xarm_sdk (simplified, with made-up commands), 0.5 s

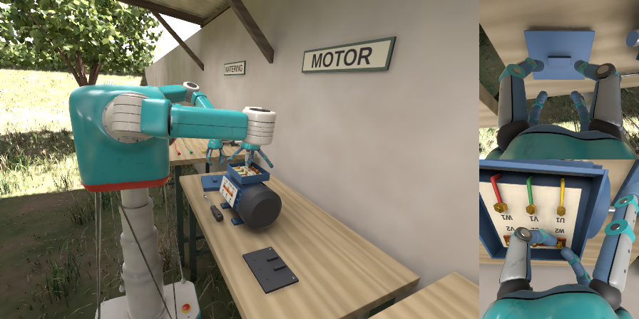R 460 -53 962, -1 1 -100, 62 78 0, 14, tips 0 -14 111, 95 0 110, 0 14 111, -96 0 108. L 383 214 895, 1 0 -100, 63 -78 1, 64, tips 0 38 123, 38 0 123, 0 -39 123, -38 0 123. Base. Camera 81 -885 1291, 35 88 -32, 93 -36 5
right.set_servo_cartesian([459.9, -53.1, 962.2, 179.8, -0.7, 141.5])
right.set_gripper_position(94)
right.move_thumb(0.0, -13.6, 111.4)
right.move_index(94.9, 0.0, 109.8)
right.move_middle(0.0, 13.8, 111.3)
right.move_ring(-96.5, 0.0, 108.1)
left.set_servo_cartesian([382.9, 213.8, 895.3, 179.5, -0.3, 39.0])
left.set_gripper_position(429)
left.move_thumb(0.0, 38.5, 123.4)
left.move_index(38.3, 0.0, 123.2)
left.move_middle(0.0, -38.5, 123.2)
left.move_ring(-38.3, 0.0, 123.1)
base.move(0.0, 0.0, 0.0)

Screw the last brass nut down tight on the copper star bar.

right.set_servo_cartesian([459.3, -53.5, 961.8, 179.8, -0.7, 141.2])
right.set_gripper_position(0)
right.move_thumb(0.0, 1.0, 103.9)
right.move_index(93.9, 0.0, 110.8)
right.move_middle(0.0, -5.0, 99.2)
right.move_ring(-92.5, 0.0, 111.1)
left.set_servo_cartesian([382.8, 213.8, 895.4, 179.5, -0.3, 39.0])
left.move_thumb(0.0, 38.3, 123.6)
left.move_index(38.9, 0.0, 123.5)
left.move_middle(0.0, -38.9, 123.6)
left.move_ring(-38.9, 0.0, 123.5)
